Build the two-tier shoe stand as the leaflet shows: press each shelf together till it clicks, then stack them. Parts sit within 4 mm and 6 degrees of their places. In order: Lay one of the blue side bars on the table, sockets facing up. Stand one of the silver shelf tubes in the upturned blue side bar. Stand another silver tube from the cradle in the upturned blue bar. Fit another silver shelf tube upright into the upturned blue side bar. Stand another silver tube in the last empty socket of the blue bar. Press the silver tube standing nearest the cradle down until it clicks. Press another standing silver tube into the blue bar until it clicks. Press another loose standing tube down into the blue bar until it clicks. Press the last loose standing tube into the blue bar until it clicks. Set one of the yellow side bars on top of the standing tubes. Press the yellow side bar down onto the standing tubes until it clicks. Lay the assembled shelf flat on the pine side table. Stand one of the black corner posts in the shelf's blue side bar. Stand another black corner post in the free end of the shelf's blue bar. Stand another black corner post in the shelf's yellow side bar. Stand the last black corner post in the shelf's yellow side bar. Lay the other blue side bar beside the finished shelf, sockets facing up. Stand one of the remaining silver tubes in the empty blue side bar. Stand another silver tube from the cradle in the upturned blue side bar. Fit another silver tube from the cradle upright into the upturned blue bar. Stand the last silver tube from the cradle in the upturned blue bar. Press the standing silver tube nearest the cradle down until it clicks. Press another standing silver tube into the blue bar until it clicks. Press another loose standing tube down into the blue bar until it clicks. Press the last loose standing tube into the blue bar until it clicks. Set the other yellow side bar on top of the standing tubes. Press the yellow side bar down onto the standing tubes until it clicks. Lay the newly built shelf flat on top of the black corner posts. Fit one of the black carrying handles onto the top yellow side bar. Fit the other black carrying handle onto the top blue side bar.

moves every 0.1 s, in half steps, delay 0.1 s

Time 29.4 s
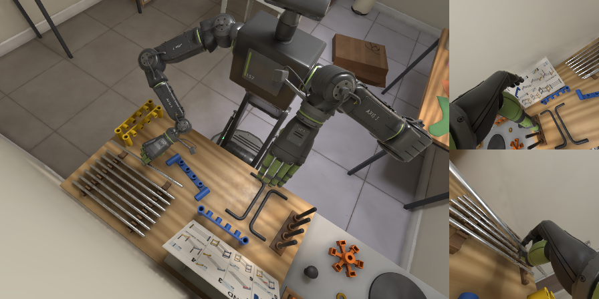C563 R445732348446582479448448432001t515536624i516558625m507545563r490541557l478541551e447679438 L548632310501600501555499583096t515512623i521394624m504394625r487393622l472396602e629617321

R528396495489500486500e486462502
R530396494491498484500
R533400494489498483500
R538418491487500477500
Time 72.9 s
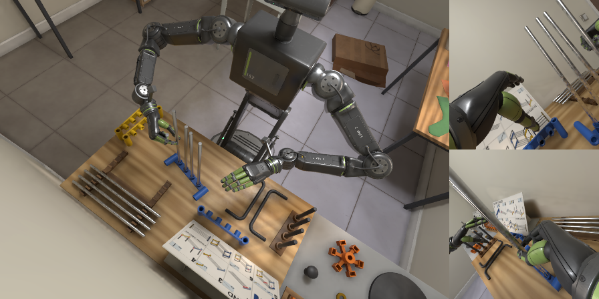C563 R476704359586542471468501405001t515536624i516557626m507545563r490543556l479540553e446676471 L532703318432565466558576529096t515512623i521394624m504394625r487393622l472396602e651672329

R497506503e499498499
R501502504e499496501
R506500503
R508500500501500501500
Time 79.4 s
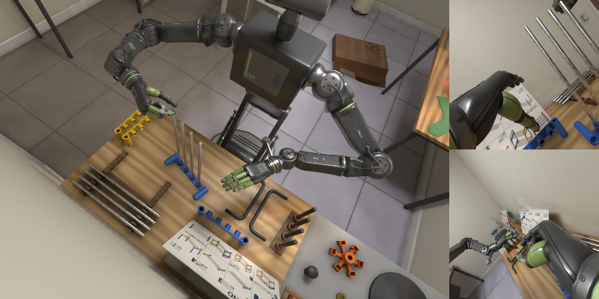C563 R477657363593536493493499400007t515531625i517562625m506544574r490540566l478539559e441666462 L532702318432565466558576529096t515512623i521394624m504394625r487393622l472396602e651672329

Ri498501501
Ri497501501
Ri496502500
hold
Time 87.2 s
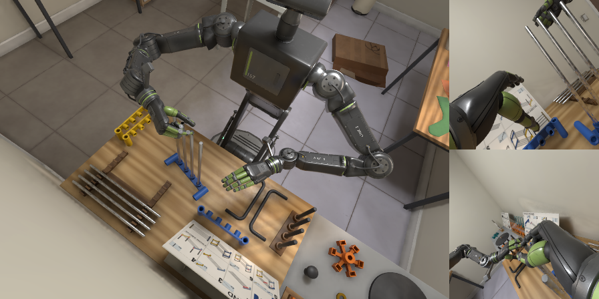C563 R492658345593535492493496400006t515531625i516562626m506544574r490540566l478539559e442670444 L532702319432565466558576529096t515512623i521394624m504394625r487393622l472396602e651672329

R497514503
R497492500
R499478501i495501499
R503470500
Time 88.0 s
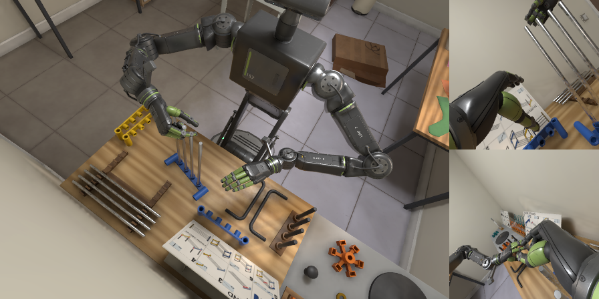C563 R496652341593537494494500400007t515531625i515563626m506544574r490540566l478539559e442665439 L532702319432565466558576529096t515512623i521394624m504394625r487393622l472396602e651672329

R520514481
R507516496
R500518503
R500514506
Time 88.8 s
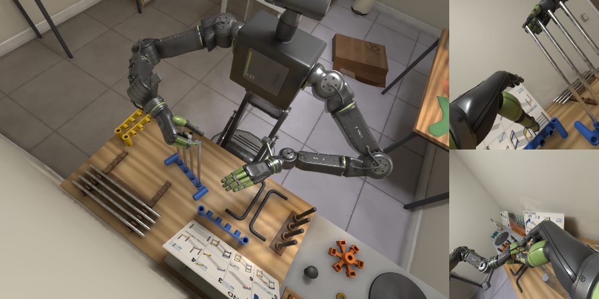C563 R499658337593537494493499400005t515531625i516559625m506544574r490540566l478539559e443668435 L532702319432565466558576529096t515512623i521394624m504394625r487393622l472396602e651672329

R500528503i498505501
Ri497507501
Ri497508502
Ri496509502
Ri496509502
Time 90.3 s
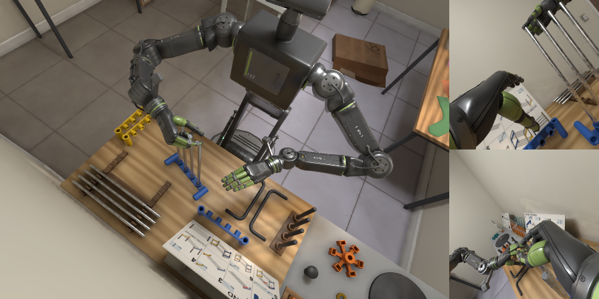C563 R499658337593536492493496400007t515532625i517564626m506544574r490540566l478539559e444670435 L532702319432565466558576529096t515512623i521394624m504394625r487393622l472396602e651672329

R500488497
R500476497i493502500
R497470500i494502500
R489468505i499497499
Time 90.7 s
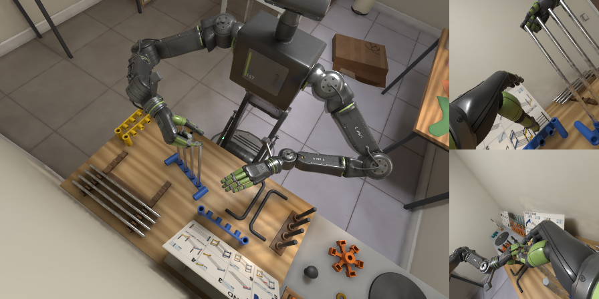C563 R499655336593537494494500400009t515531625i514567627m506544574r490540566l478539559e443667434 L531703318432565466558576529096t515512623i521394624m504394625r487393622l472396602e651672329

R477472508i500496499
R470476506i500497499
R472480505i500498499e497486500
R481488504e497488500
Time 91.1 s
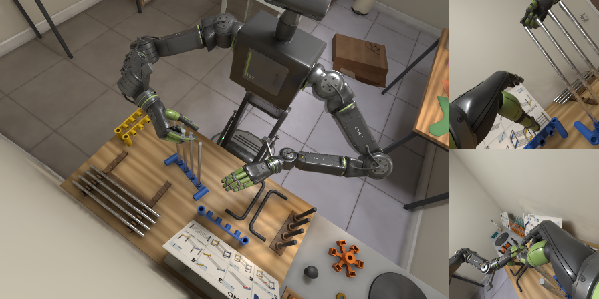C563 R494650337593537494494500400007t515531625i515563626m506544574r490540566l478539559e443665433 L532702318432565466558576529096t515512623i521394624m504394625r487393622l472396602e651672329

hold
hold
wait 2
R501498501
L510498496
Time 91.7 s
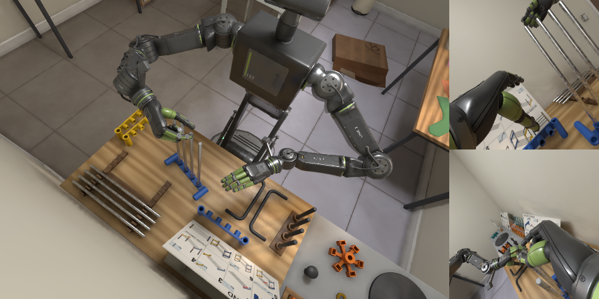C563 R492649337593537494494500400007t515531625i515562625m506544574r490540566l478539559e442663434 L532702318432565466558576529096t515512623i521394624m504394625r487393622l472396602e651672329

L527498485
L545498472
L561498462
L565498461
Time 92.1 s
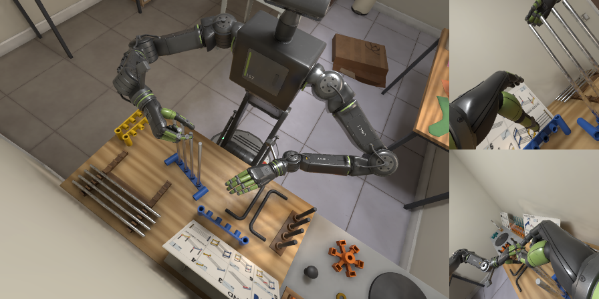C563 R492649337593537494494501400007t515531625i515562625m506544574r490540566l478539559e442663434 L537702315432565466558576529096t515512623i521394624m504394625r487393622l472396602e657669331

L553500466
L533500480
L514498492
hold
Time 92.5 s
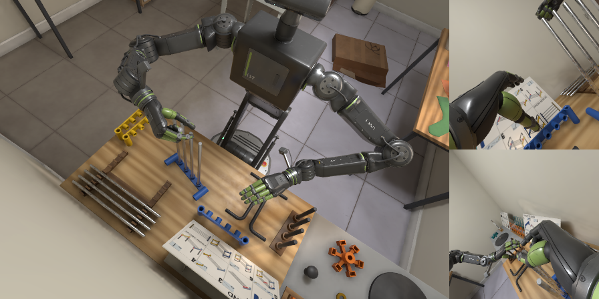C563 R493649337593537494494500400007t515531625i515562625m506544574r490540566l478539559e442663434 L548702308432565466558576529096t515512623i521394624m504394625r487393622l472396602e665662337

hold
hold
L500498503 B499497500
B495488500
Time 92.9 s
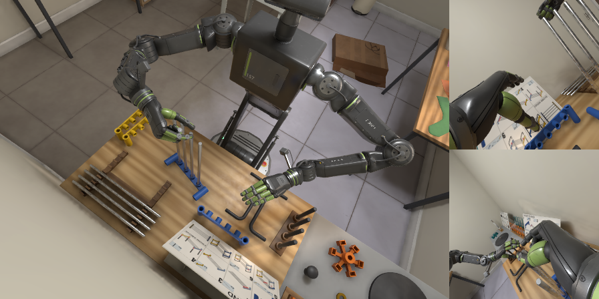C563 R493649337593537494494501400007t515531625i515562625m506544574r490540566l478539559e442663433 L548702307432565466558576529096t515512623i521394624m504394625r487393622l472396602e665662337

B488475500
B482462500
B478453501
B476448501
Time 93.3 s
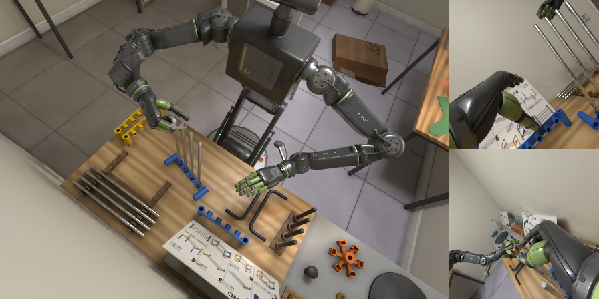C563 R486649348593537495494501400007t515531625i515562625m506544574r490540566l478539559e437663444 L542703318431565466557576529096t515512623i521394624m504394625r487393622l472396602e659662346

B476448500
B478452500
B481460501
B486471501
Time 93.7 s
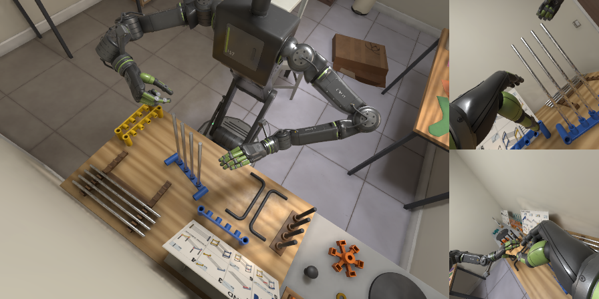C563 R472649370593537494494500400007t515531625i515562625m506544574r490540566l478539559e424663463 L528702340432565465558576529096t515512623i521394624m504394625r487393622l472396602e647662367

R507498496 B493484500
hold
hold
hold
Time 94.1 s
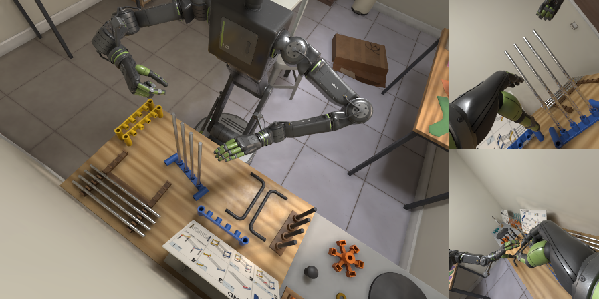C563 R469649375593537494494500400007t515531625i515562625m506544574r490540566l478539559e419663471 L525702346432565466558576529096t515512623i521394624m504394625r487393622l472396602e642662375

hold
hold
hold
hold
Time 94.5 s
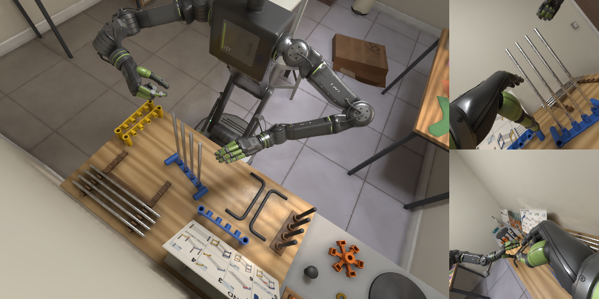C563 R470649374593537495494500400007t515531625i515562625m506544574r490540566l478539559e419663471 L526702345432564466557576529096t515512623i521394624m504394625r487393622l472396602e642662375

hold
hold
hold
Rt500498500i500503501m500500501
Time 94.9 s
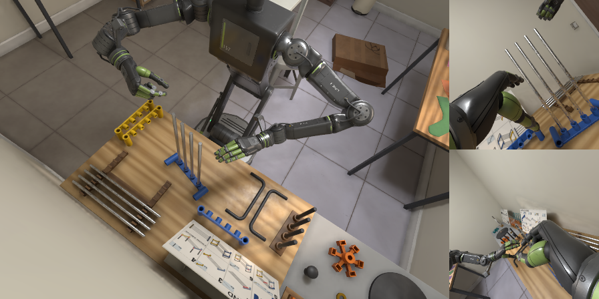C563 R469649374593537495494501400007t515531625i515562625m506544574r490540566l478539559e419663471 L525702345432565466558576529096t515512623i521394624m504394625r487393622l472396602e642662375

Rt500490502i500513503m499501512
Rt500475502i503527502m498511532
Rt500464499i507531499m498538545
Rt501468496i507529496m501558535
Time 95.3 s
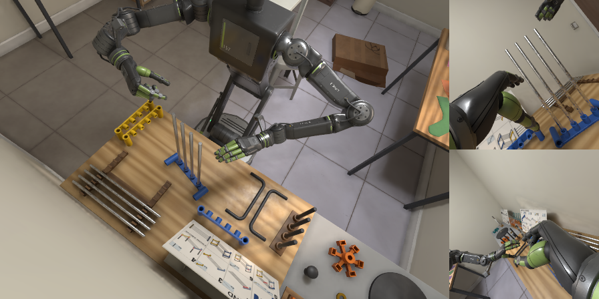C563 R469649375593537495494500400038t514514627i517583628m505549599r490540566l478539559e419663471 L525702345432565466558576529096t515512623i521394624m504394625r487393622l472396602e642662375

Ri505517496m502545515
Rm502526502
hold
Ri501501500
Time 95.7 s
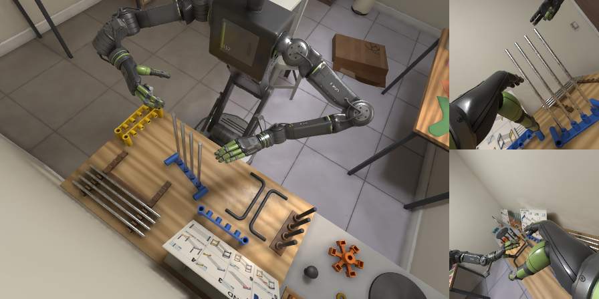C563 R469649374593537495494501400096t515488623i523605624m506604625r490540566l478539559e419663471 L525702345432565466558576529096t515512623i521394624m504394625r487393622l472396602e642662375

hold
Rt500506501i500495501m500496500
R490512507503502506500t500511501i500485501m500488500 L510498499503498494500
R477530511504506513500t500510501m500488500 L524498494507494487500
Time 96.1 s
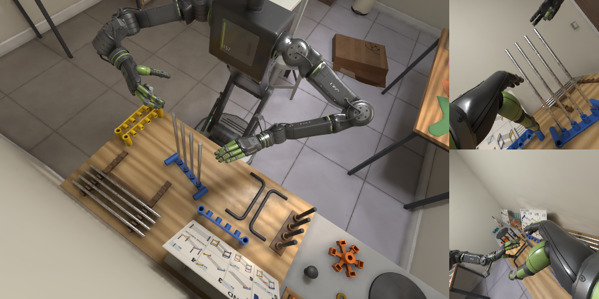C563 R469649375592538495494501400096t516492623i524602625m506603625r490540566l478539559e419663471 L526702345432565466558576530096t515512623i521394624m504394625r487393622l472396602e642662375

R463548516506510519500t499508501i500494500m500495500 L539498486513490482500
R453562520509512524500t499503500i500499500 L549498482516486476500
R450568520510512529500t500508501i500496501m500497500r500500499 L552498482516486474500
R451568518510512529500t500502500i500499500m500497500r499500500 L550498483518486475500
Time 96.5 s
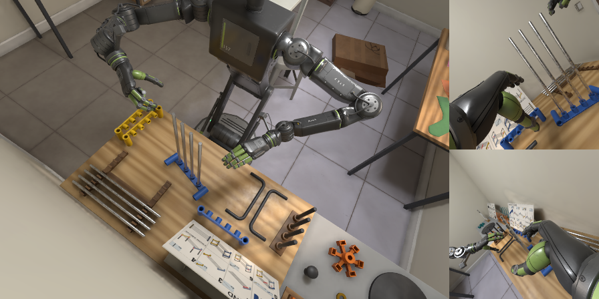C563 R460661377585552491486505401077t515501624i524592625m506595625r490540566l478539559e418663477 L535703341446578468565563542096t515512623i521394624m504394625r487393622l472396602e646656378

R451566518509512527500t500506500i500497500m500497500r500500499l501500500 L549500482516486476500
R453566517509512527500t500498500i500501500r500500501 L550500480516486476500
R453566517509512527500t500498500r500500501e496492525 L550500480518486475500
R450570520510512529500r500500501 L553502480519486474500
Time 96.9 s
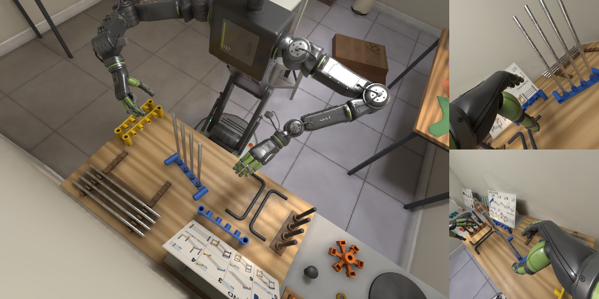C563 R449677381571569488476508403071t515504625i524590625m506591625r490540566l479539559e417662484 L546704337464590474570544556096t515512623i521394624m504394625r487393622l472396602e650650383

R448574521512514530500r500500499 L554502479519486471500
R447576520512514530500r500500499 L553502480518486472500
R447576520512514530500 L549502482518488475500
R448576518512514530500 L539500486515490481500
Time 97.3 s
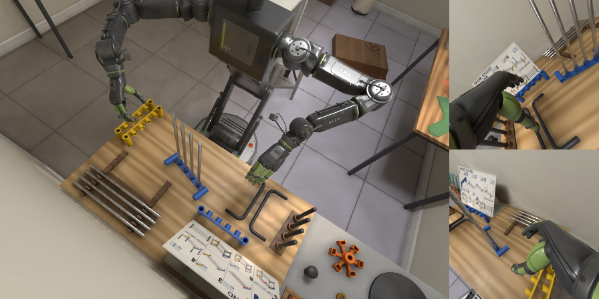C563 R437695385553584488464510407073t515503624i524591626m506591625r490540566l479539559e417662489 L559705333485598485570521568096t515512623i521394624m504394625r487393622l472396602e652647385

R448576518510514531500 L524500494510492488500
R447578520510514531500 L513498499504496493500
R447578520510514531500
R446578518512514530500e503512497
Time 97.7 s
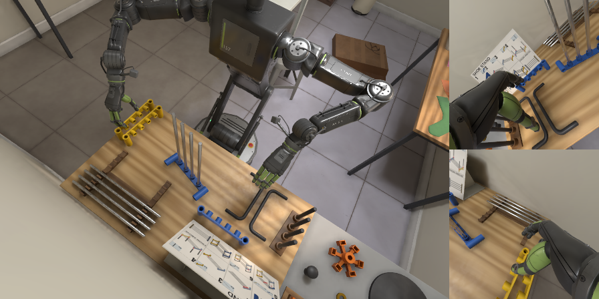C563 R424712388531595491452508412073t515503624i524591626m506591625r490540566l479539559e417664491 L564705331494599491568511572096t515512623i521394624m504394625r487393622l472396602e652647385

R448576518510512529500e503514492
R450574517510512529500e505518490
R454570516509512527500
R464552512508510523500
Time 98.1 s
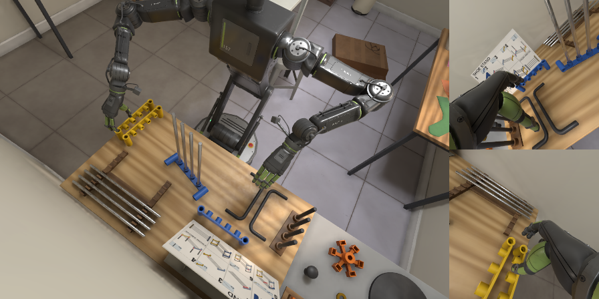C563 R412730392510599498443504418073t515503624i524591626m506591625r490540566l479539559e418667490 L564705331494599491568511572096t515512623i521394624m504394625r487393622l472396602e652647385

R478534509505506514500
R490514507501504507500
hold
R501498501
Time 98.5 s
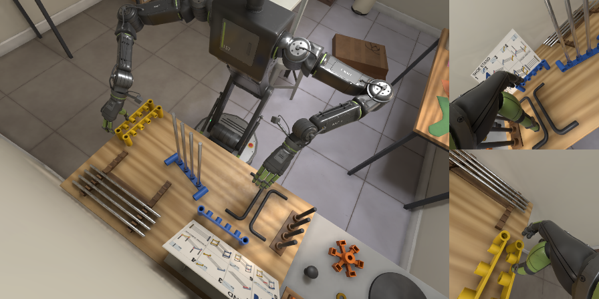C563 R408736394501600500440501420073t515503624i524591626m506591625r490540566l479539559e419671489 L564705331494599491568511572096t515512623i521394624m504394625r487393622l472396602e652647385

hold
R500502500
R499514501
R500526503
R500530503
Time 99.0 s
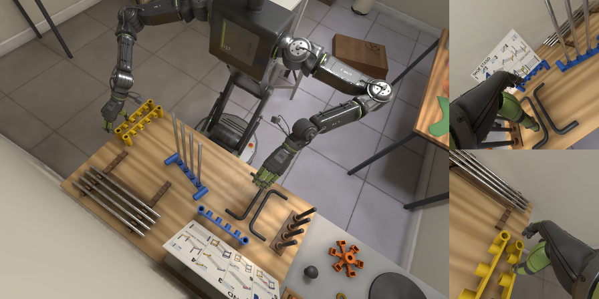C563 R407738394501600500440501420073t515503624i524591626m506591625r490540566l479539559e419671488 L564705331494599491568511572096t515512623i521394624m504394625r487393622l472396602e652647385

R500530503
R501528501
R501524501
R501514501
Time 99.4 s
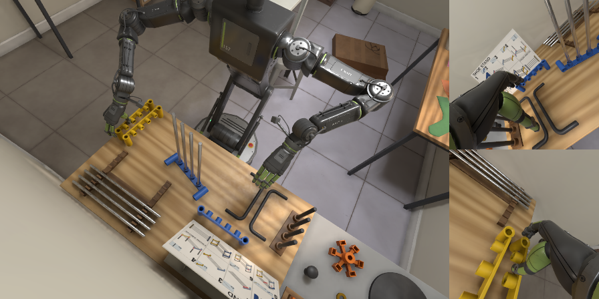C563 R407745394501600500440501420073t515503624i524591626m506591625r490540566l479539559e420674488 L564705331494599491568511572096t515512623i521394624m504394625r487393622l472396602e652647385

hold
hold
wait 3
R497496503
hold
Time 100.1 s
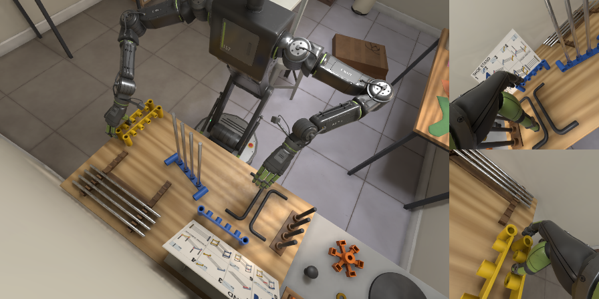C563 R408747394501600500440501420073t515503624i524591626m506591625r490540566l479539559e420675487 L564705331494599491568511572096t515512623i521394624m504394625r487393622l472396602e652647385

hold
hold
Rt500508500i500492500m500492500
Rt500512500i500489500m500488500
